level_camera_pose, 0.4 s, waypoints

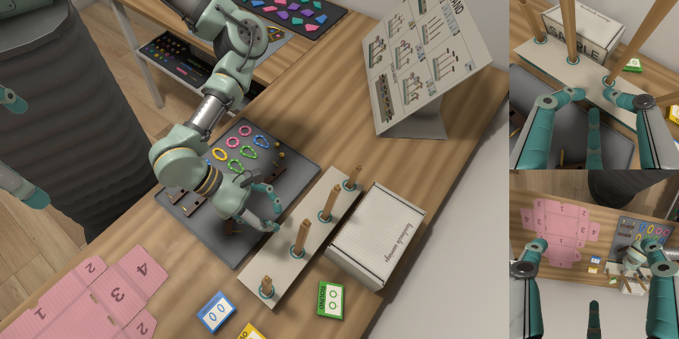R -290 254 167, 0 100 0, 87 0 50, 142, tips 0 -82 147, 71 41 147, -71 41 147. L 14 608 241, 73 65 -22, 20 -51 -84, 31, tips 0 24 147, 20 -12 146, -20 -12 147. Base. Camera 690, -3 86 52, 100 3 0
R427563292500600500587500550142t500500500i500500500m500500500 L503652310573565478520449416031t500500500i500500500m500500500 B500500500

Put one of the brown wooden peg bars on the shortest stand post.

L496652313552585491562455435031t500500499
